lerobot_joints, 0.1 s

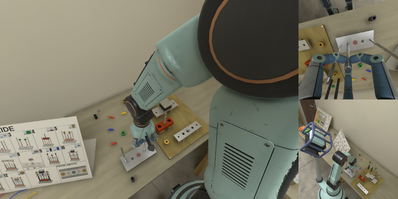R joints -7 3 139 -2 30 -40, 286 36 121, -1 0 -100, 67 75 0, 7, tips 0 -12 132, 10 6 132, -9 5 132. Torso joints 278. Base. Camera 38 167 697, 56 -37 -74, -55 -84 0
{"j1.pos": -6.7, "j2.pos": 3.5, "j3.pos": 139.0, "j4.pos": -1.5, "j5.pos": 30.2, "j6.pos": -40.2, "grip.pos": 5, "thumb_x.pos": 0.0, "thumb_y.pos": -12.0, "thumb_z.pos": 131.6, "index_x.pos": 9.6, "index_y.pos": 5.6, "index_z.pos": 132.0, "middle_x.pos": -9.4, "middle_y.pos": 5.2, "middle_z.pos": 131.8, "t1.pos": 277.8, "forward.pos": 0.0, "left.pos": 0.0, "turn_left.pos": 0.0}

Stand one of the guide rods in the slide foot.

{"j1.pos": -6.3, "j2.pos": 4.7, "j3.pos": 139.5, "j4.pos": -1.0, "j5.pos": 28.4, "j6.pos": -40.9, "grip.pos": 0, "thumb_x.pos": 0.0, "thumb_y.pos": -3.4, "thumb_z.pos": 125.9, "index_x.pos": -2.3, "index_y.pos": -1.4, "index_z.pos": 122.0, "middle_x.pos": 2.8, "middle_y.pos": -1.2, "middle_z.pos": 122.2, "t1.pos": 277.8, "forward.pos": 0.0, "left.pos": 0.1, "turn_left.pos": 0.0}
